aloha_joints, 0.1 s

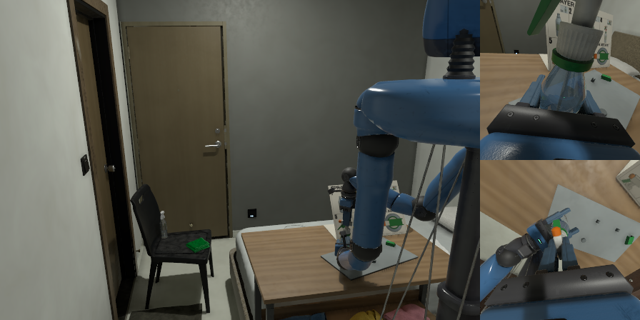R joints -31 22 87 0 -109 169, 492 32 1025, 0 1 -100, 67 -75 -1, 13. L joints -19 -2 59 152 -26 23, 519 12 898, 84 -51 -17, -52 -85 0, 58. Torso joints 843. Base. Camera -789 864 1735, 93 -24 -27, -26 -97 -2
[-0.339, -0.039, 1.026, 2.654, -0.452, 0.408, 0.61, -0.538, 0.376, 1.518, 0.008, -1.894, 2.953, 0.14, 0.843, 0.000, 0.000, 0.000]

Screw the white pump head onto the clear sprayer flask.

[-0.353, -0.041, 1.023, 2.732, -0.448, 0.338, 0.51, -0.537, 0.375, 1.519, 0.007, -1.888, 2.973, 0.08, 0.843, 0.000, 0.000, 0.000]
